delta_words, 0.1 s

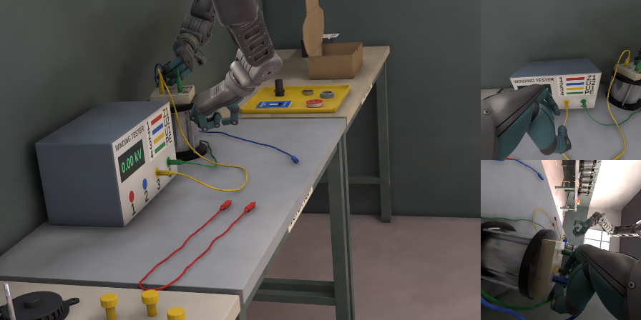R -251 451 2084, -76 49 -41, 47 -1 -88, 13, tips 18 27 107, 17 67 108, 6 43 74, -10 40 66. L -96 478 1708, -1 88 48, 100 1 1, 12, tips 18 -27 107, 17 -66 108, 7 -44 74, -10 -40 66. Base. Camera 1422, -3 31 95, 100 9 0

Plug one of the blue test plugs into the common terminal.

R right 5 up 2 away 3 close 1t500500500i500500500m500500501r500500500 L right 0 close 1t500500500i500500500m500500500r500500500 B500500500
